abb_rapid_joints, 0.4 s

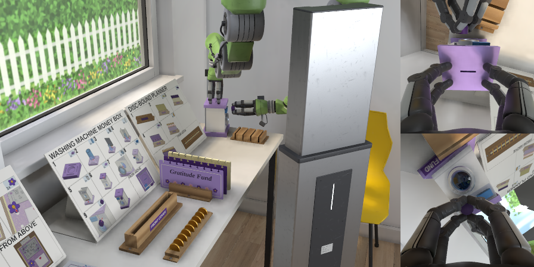R joints 9 9 7 55 115 -78 -144, 592 -51 114, 54 84 -9, -69 50 53, 0, tips 19 -6 146, 18 5 147, -18 5 146, -18 -5 147. L joints -17 41 12 48 136 125 120, 630 31 164, 1 0 -100, -84 54 -1, 55, tips 19 35 146, 18 -36 147, -18 -36 146, -18 37 147. Torso joints 784. Base. Camera -1189 886 812, 85 -36 -38, -40 -92 -1
T_ROB_R: MoveAbsJ [9.4,9.2,6.5,55.0,114.6,-78.1,-144.5], vmax, fine, tool0;
T_ROB_R: g_MoveTo 0.0;
T_ROB_R: Set_thumb [18.9,-5.6,146.0];
T_ROB_R: Set_index [18.4,4.6,146.8];
T_ROB_R: Set_middle [-18.4,4.8,146.3];
T_ROB_R: Set_ring [-18.4,-5.4,146.6];
T_ROB_L: MoveAbsJ [-17.0,41.3,11.9,47.6,135.7,125.1,120.2], vmax, fine, tool0;
T_ROB_L: g_MoveTo 54.9;
T_ROB_L: Set_thumb [18.7,35.3,146.0];
T_ROB_L: Set_index [18.4,-35.7,146.7];
T_ROB_L: Set_middle [-18.4,-35.8,146.2];
T_ROB_L: Set_ring [-18.4,36.9,146.7];
Set_torso [783.6];
Set_base [0.0,0.0,0.0];

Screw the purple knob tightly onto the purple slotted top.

T_ROB_R: MoveAbsJ [9.9,18.6,0.7,44.2,124.1,-82.5,-156.3], vmax, fine, tool0;
T_ROB_R: g_MoveTo 0.6;
T_ROB_R: Set_thumb [18.6,10.1,136.7];
T_ROB_R: Set_index [18.4,-20.6,131.3];
T_ROB_R: Set_middle [-18.4,-19.9,131.8];
T_ROB_R: Set_ring [-18.4,19.8,131.9];
T_ROB_L: MoveAbsJ [-16.7,41.4,10.1,47.1,137.9,122.1,121.8], vmax, fine, tool0;
T_ROB_L: g_MoveTo 56.1;
T_ROB_L: Set_thumb [18.8,35.5,146.1];
T_ROB_L: Set_index [18.4,-36.7,147.5];
T_ROB_L: Set_middle [-18.4,-35.9,146.0];
T_ROB_L: Set_ring [-18.4,26.8,147.4];
Set_torso [782.5];
